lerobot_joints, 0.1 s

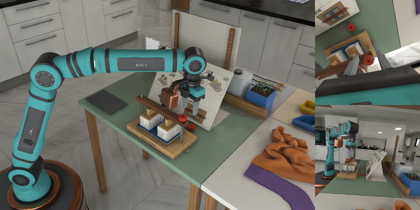R joints 25 19 71 0 90 144, 772 -332 206, 0 0 -100, 19 -98 0, 53. Camera 242 -1135 913, 35 73 -59, 90 -43 0
{"j1.pos": 25.0, "j2.pos": 18.7, "j3.pos": 71.3, "j4.pos": -0.1, "j5.pos": 89.9, "j6.pos": 144.3, "grip.pos": 48}

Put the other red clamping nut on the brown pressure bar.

{"j1.pos": 23.1, "j2.pos": 22.1, "j3.pos": 68.3, "j4.pos": -0.1, "j5.pos": 89.5, "j6.pos": 119.1, "grip.pos": 48}
